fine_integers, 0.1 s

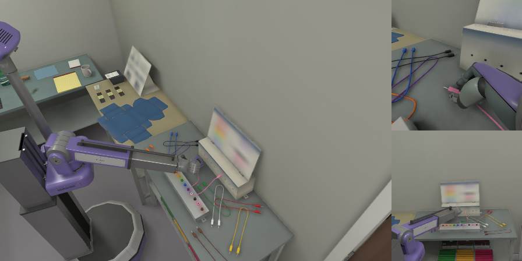R 725 -51 14, -31 47 -83, 87 49 -5, 0, tips 17 37 123, 16 61 122, 6 36 86, -8 32 78, -18 32 70. Base. Camera 441 -1114 1392, 21 68 -70, 95 -32 -3
72500,-5101,1386,-13143,-22221,-3390,0,1651,3686,12250,1607,6140,12204,580,3605,8623,-827,3150,7825,-1804,3195,6996,0,0,0

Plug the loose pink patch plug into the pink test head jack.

72507,-5034,1213,-13143,-22227,-3395,23,1600,4687,11802,1745,5281,11960,580,3583,8558,-827,3097,7617,-1764,3163,6973,18,10,6
